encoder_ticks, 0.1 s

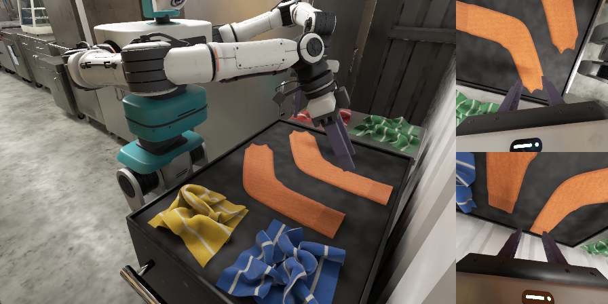R joints 100 9 -93 69 -104 70 -131, 651 15 1066, 50 13 -85, -25 97 0, 55. L joints 118 45 -111 100 -70 83 -17, 467 210 1058, 3 -5 -100, -93 -37 0, 52. Torso joints 401. Base. Camera 732 -537 1382, -52 67 -53, 79 62 0
3181,2149,985,2837,867,2846,563,55,3395,2557,783,3191,1254,2990,1856,52,401,0,0,2048

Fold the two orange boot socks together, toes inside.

3150,2082,969,2755,821,2779,556,50,3397,2571,752,3203,1245,2958,1914,49,401,0,0,2048
